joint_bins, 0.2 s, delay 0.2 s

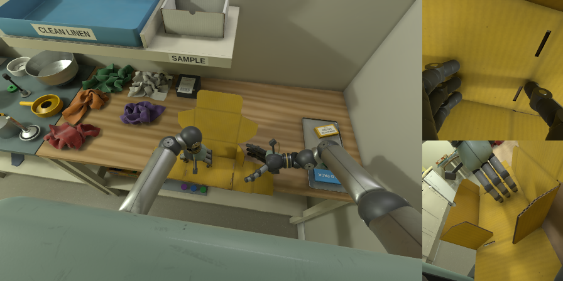R joints 32 25 -43 45 -77 31 101, 465 -79 87, -7 96 -29, 88 -7 -47, 126, tips 0 -102 125, 23 103 129, 0 102 129, -23 102 129. L joints 5 2 -11 87 -40 -85 -32, 478 124 21, 10 -2 -100, -12 99 -3, 80, tips 0 50 145, 23 -48 146, 0 -48 147, -23 -48 147. Torso joints 904. Base. Head 8 59. Camera 117 8 815, 51 8 -86, 15 -99 0

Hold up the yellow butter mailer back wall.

119 131 127 150 147 123 137 255 128 128 128 128 128 128 128 128 128 128 128 128 128 128 128 128 128 128 128 130 128 128 128 128 128 128 128 128 128 128 128 128 128 128 128 128 128 128
